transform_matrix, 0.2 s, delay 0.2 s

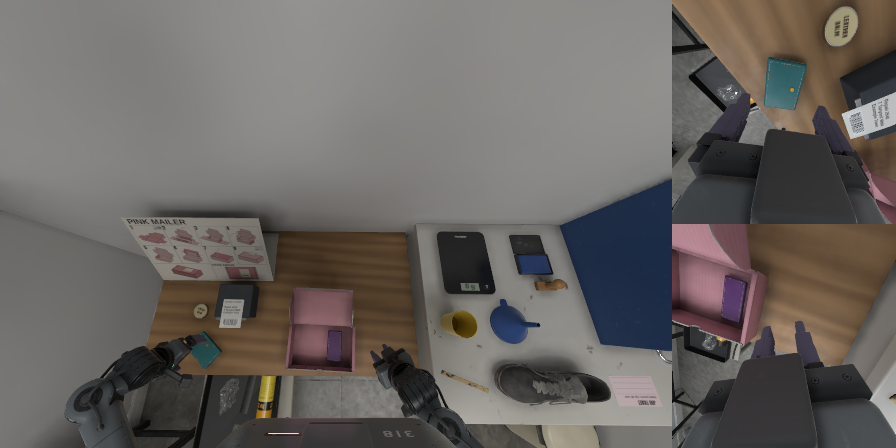R 118 -135 920, 24 21 -95, 41 -91 -9, 32. L 117 454 904, 2 1 -100, 75 -67 1, 91. Base. Head 0 69. Camera 216 0 1748, 36 0 -93, 0 -100 0
right matrix: 0.879 0.410 0.245 0.118 0.365 -0.907 0.210 -0.135 0.308 -0.095 -0.947 0.920; gripper: 0.032
left matrix: 0.665 0.747 0.025 0.117 0.747 -0.665 0.011 0.454 0.025 0.011 -1.000 0.904; gripper: 0.091
base: 0.000 0.000 0.000
head: -0.001 1.200

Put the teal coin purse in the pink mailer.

right matrix: 0.879 0.410 0.245 0.118 0.365 -0.907 0.210 -0.134 0.308 -0.096 -0.947 0.921
left matrix: 0.665 0.746 0.026 0.118 0.746 -0.666 0.013 0.454 0.027 0.010 -1.000 0.886
head: 0.000 1.200
